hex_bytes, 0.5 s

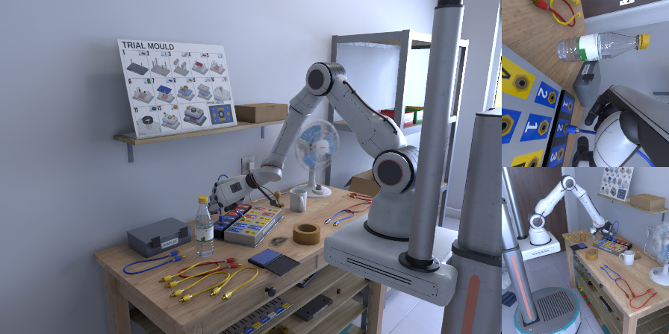R -128 556 1429, -39 70 60, -84 0 -55, 13, tips 24 42 155, 24 92 157, 9 62 107, -14 57 94, -30 56 84. Base. Camera 641, 0 25 97, 100 0 0

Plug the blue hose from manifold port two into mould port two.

6E67FD56F800800800E738008008008008008008027FC7F1800800800800800800800800800
